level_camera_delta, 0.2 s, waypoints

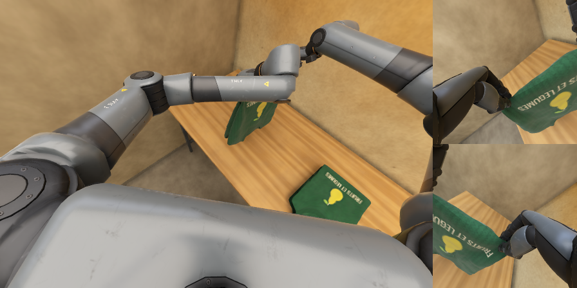R 290 420 567, -2 100 2, -57 -3 82, 2, tips 16 35 124, 24 53 126, 6 54 125, -13 50 122. L 121 420 454, -2 100 2, 58 3 -81, 0, tips 15 -37 124, 24 -51 125, 6 -52 125, -13 -47 121. Base. Head 9 62. Camera 860, 0 88 47, 100 0 0

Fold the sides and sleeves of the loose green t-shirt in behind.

R495498490500503500498t507542478i498472486m500488493r500498499 L493498494500503500500t507459477i498526486m500513493r500500500 B500500500
